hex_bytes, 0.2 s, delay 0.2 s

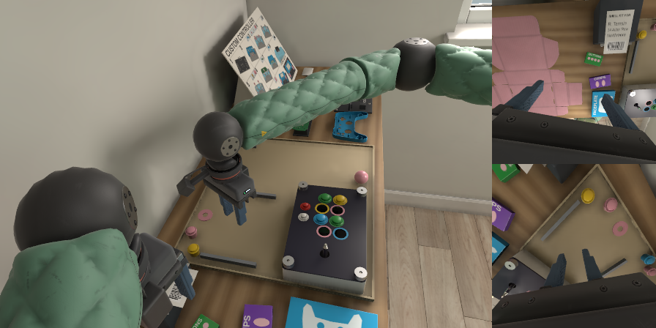R -87 551 481, 1 100 0, -70 1 72, 32. L -158 404 177, 0 100 0, 53 0 85, 110. Base. Camera 1447, -7 65 76, 99 11 0

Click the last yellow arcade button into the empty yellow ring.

98A8E687F8017F67B3B62800800800800800800000800800800
